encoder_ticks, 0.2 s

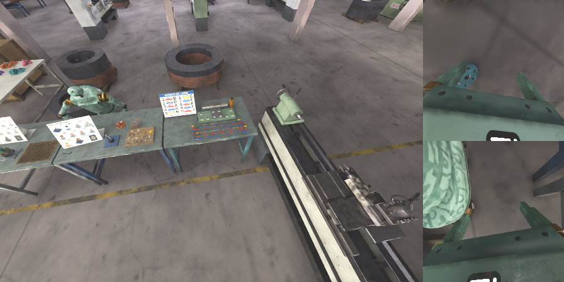R joints 38 59 -78 114 -153 44 134, 309 -191 351, -4 41 -91, 100 9 0, 110. L joints 6 27 -33 77 17 -63 -108, 244 326 192, -6 23 -97, -24 94 24, 110. Torso joints 23. Base. Camera 2188 1536 2230, -56 8 -82, 17 98 -2
2485,2714,1166,3346,306,2552,3572,110,2117,2353,1676,2926,2238,1326,816,110,23,0,0,2048

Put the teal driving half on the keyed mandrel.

2485,2715,1166,3345,307,2551,3572,110,2116,2353,1676,2927,2238,1324,816,110,23,14,-1,2048
